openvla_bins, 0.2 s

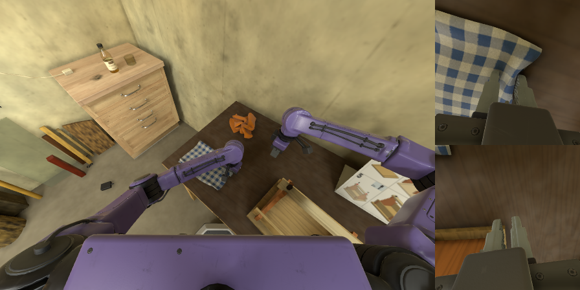R 260 34 651, 0 56 83, 65 -63 42, 14. L 57 137 747, -3 54 84, 85 45 -26, 25. Base. Head 0 56. Camera 710, 0 -56 -83

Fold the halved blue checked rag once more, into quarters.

128 128 128 128 128 128 39 125 127 128 129 127 129 41 128 128 128 128 128
